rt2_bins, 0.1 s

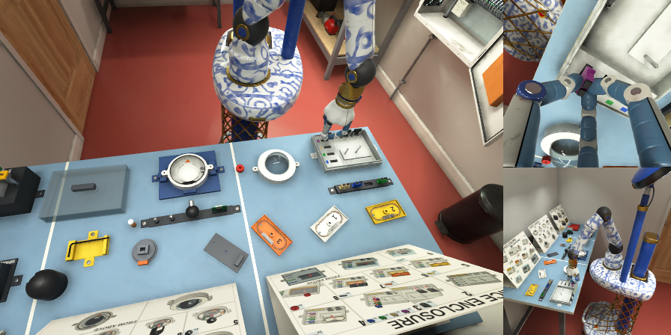R 286 279 908, -1 -1 -100, 97 24 -2, 4, tips 0 -13 146, 6 6 143, -6 6 143. Base. Camera 846 -11 1542, -55 4 -84, -1 100 6

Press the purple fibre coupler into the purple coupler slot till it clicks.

0 128 128 127 128 128 128 237 128 128 128 128 128 128 128 128 128 128 128 128
